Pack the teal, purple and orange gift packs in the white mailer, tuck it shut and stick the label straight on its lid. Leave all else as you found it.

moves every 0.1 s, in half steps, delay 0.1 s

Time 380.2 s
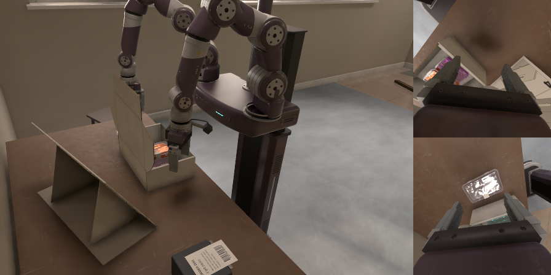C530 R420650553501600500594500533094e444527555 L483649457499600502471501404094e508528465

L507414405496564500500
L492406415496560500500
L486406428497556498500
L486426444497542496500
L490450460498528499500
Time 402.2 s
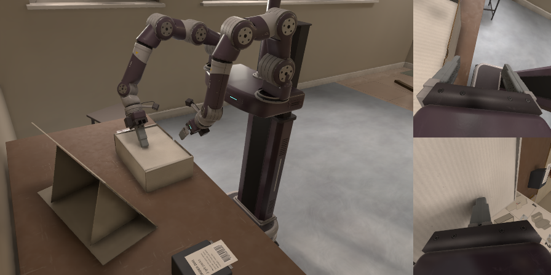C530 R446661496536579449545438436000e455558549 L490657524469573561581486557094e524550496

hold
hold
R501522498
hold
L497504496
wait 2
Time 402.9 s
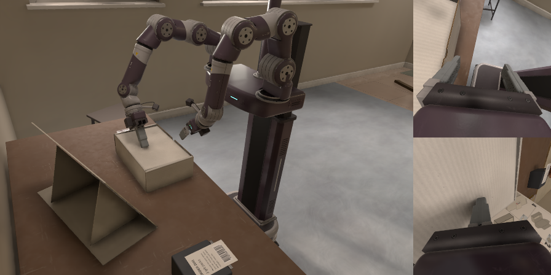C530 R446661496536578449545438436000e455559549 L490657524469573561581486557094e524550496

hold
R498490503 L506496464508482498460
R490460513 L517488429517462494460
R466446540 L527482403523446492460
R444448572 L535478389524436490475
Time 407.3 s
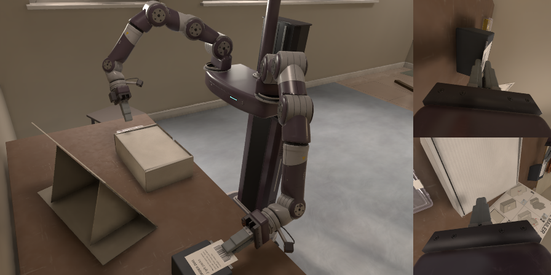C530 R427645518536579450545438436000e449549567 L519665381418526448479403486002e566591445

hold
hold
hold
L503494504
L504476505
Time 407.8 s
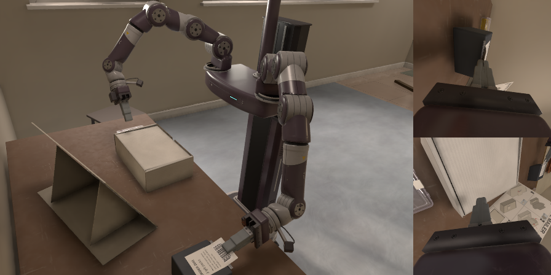C530 R427645518536579450545438436000e448549567 L519665381418524448480403487000e566592445

L514450512
L519436527
L497442558
L469458588501500498500
L450476605502500497500
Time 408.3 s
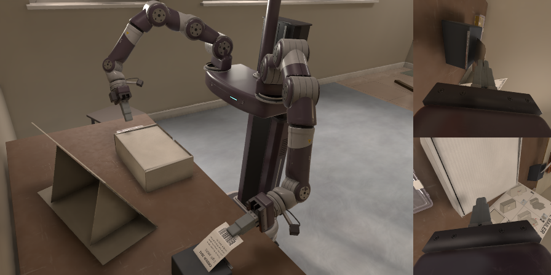C530 R427645518536579450545438436000e449549567 L520653387419526448478404485000e567576448

L442488612
L439494613501500498500
L440494611
L439494613501502498500
L439494613501502498500
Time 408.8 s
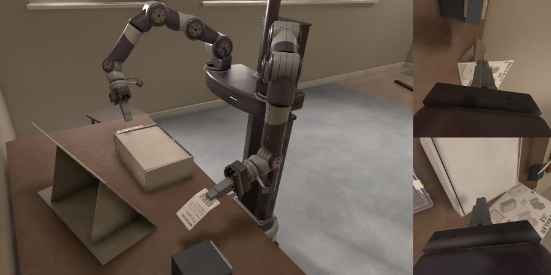C530 R427645518536579450545438436000e449549567 L505648416420530447476404483000e554564458

L441494614501500498500
L442494612
L440494611501500498500
L440494611
L442494612503500499500
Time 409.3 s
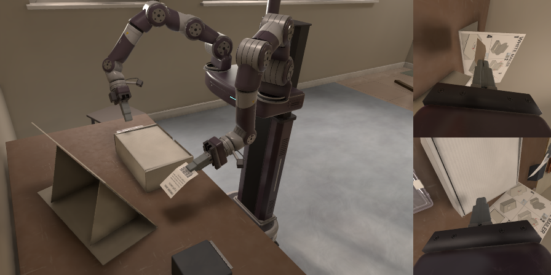C530 R427645518536579450545438436000e449549567 L489647445422532447473405482000e533560474

L442494612
L442494612501500498500
L442494612501500498500
L443494610502500497500
L444494608
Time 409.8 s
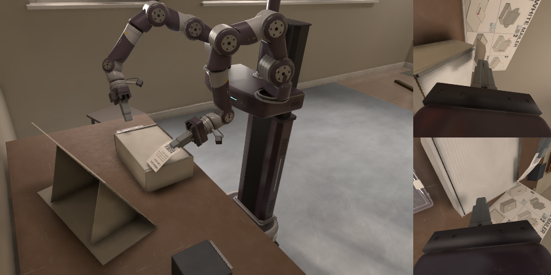C530 R427645518536579450545438436000e449549567 L473644475423534447472406480000e514556506

L445494607503500499500
L449496600504500497500
L460498579
L472498553
L487500527
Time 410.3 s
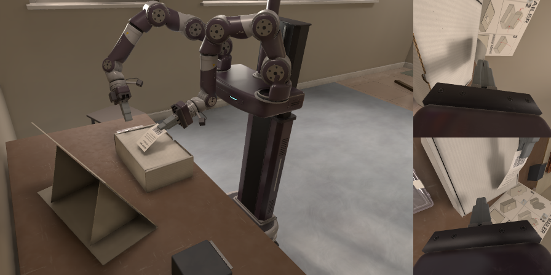C530 R427645518536579450545438436000e449549567 L458643502424537447470407479000e511554531

L498500508
hold
hold
hold
hold
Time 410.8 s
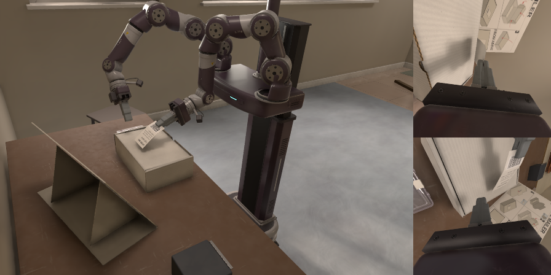C530 R427645518536579450545438436000e449549567 L456642505424537447469407479000e511554533

L502502497
L503502495
hold
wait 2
L501516498
R505502496 L498532499
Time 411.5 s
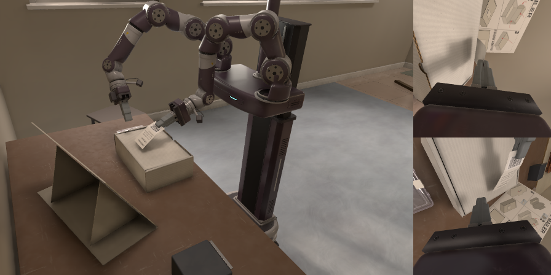C530 R427645518536579450545438436000e449549567 L456643505424537447469407479000e511554533

R520512472 L500540500
R539522446 L505540503
R557530424 L513538505
R565536413 L518536508
R559536423 L516532509
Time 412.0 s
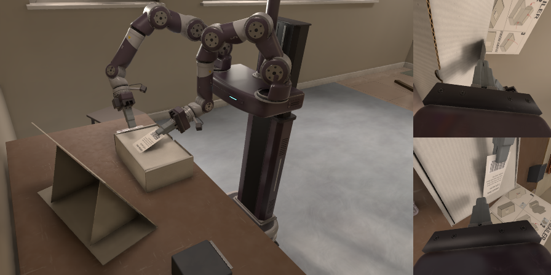C530 R434649508536579450545438436000e451551560 L457652505424537447469407479000e508563534

R546532439 L512528507
R529530461 L509520505
R515532481 L505512503
R506532494
R503530499
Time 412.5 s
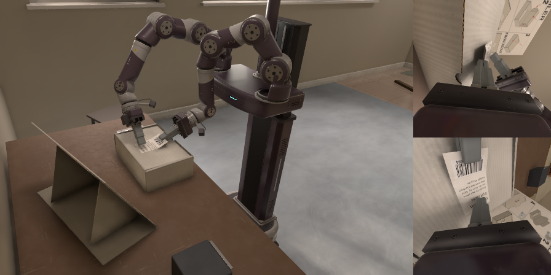C530 R444658494536579450545439435000e455557550 L459658506424537447470407479000e508569537

R502520501
hold
hold
R502514501 L503500502501500498510
R502512501 L505498503501500498509
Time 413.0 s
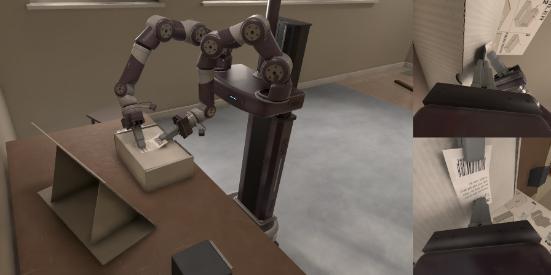C530 R444660494536578449545438436000e455560549 L459658506424537447470407479000e507569537

R502512501502502501500 L514498503
L523500499
L536498486
R503510502 L545496473
R505498503 L548496456
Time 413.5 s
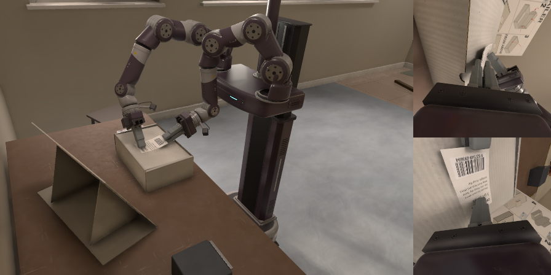C530 R444660494536578449545438436000e455560549 L464657506424538447469407478009e509567537

R512488507 L543492439
R534490521 L545484420499500502500
R552498534 L550478407
R540514527 L552474399
R519524511 L549474397499500502540
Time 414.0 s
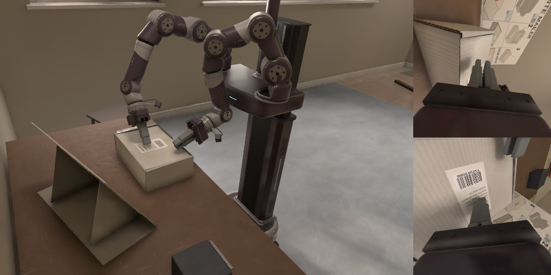C530 R450659498535579449545438435000e457554550 L476654487424538448469407478009e510565519

R505520503 L543474398499500502540
R503510502 L541476406498498499537
R505498503 L534482427
R512488507 L523488451
R535490524 L513492477
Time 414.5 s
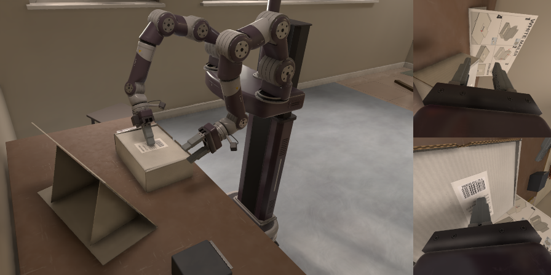C530 R452660500535579449545438435000e457554551 L488647462424538447469407479051e522558487

R550498537 L506496494499500502500
R537514528
R516524512
R505520503
R502512501
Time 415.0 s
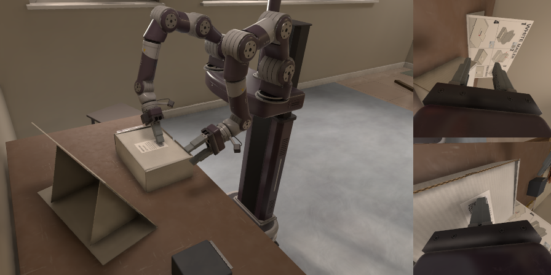C530 R460661505535579449545438436000e459551551 L490645459424537447469407479051e525557483

hold
R502512501
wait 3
L499502502
L496502503
hold
hold
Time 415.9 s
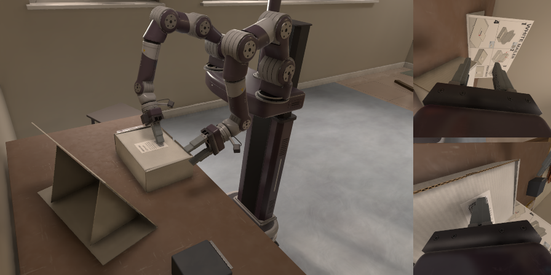C530 R460661505535578449545438436000e459552551 L489646460424537447469407479051e525557483

hold
R502480501
R498448508
R478432536
R457436568500500500540
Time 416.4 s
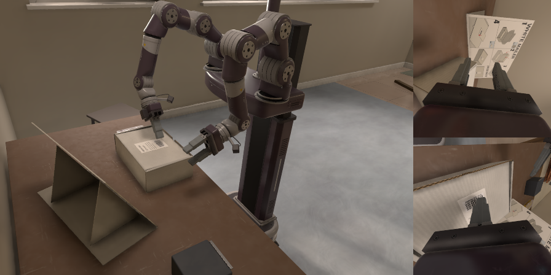C530 R460656506535579449545438435000e460547553 L489646459424538447469407479051e525557483

R442452587500498500540
R435466594503498499540
R433480598503500499519
R432486600
R435492599
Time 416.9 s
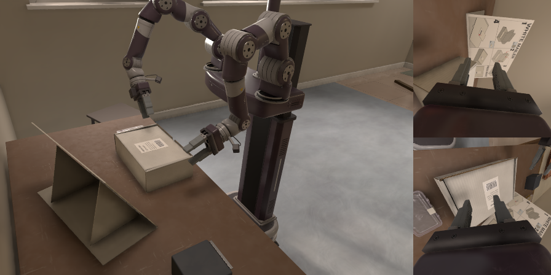C530 R443643530535578449545438436049e455538571 L489646460424537447469407479051e525557483

R439494592
R453496572 L502502501
R470498550
R483498527
hold
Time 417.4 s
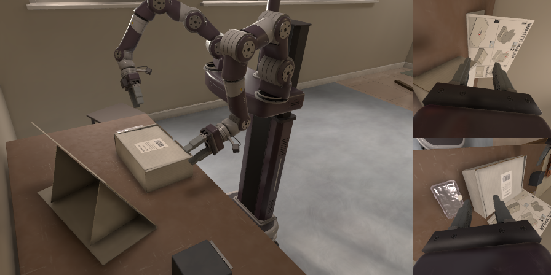C530 R430641549535578449545438436049e449539585 L489646460424537447469407479051e525557483

hold
hold
R502502501
hold
hold
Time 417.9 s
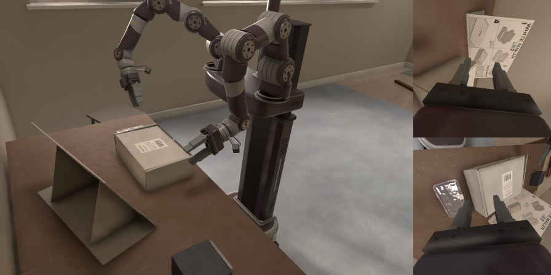C530 R430641549535579449545438435049e449539586 L489646460424537447469407479051e525557483

hold
hold
hold
hold
hold
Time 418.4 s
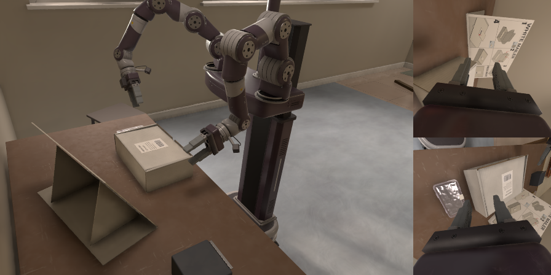C530 R430641549535579449545438435049e449540586 L489646460424537447469407479051e525557483

done
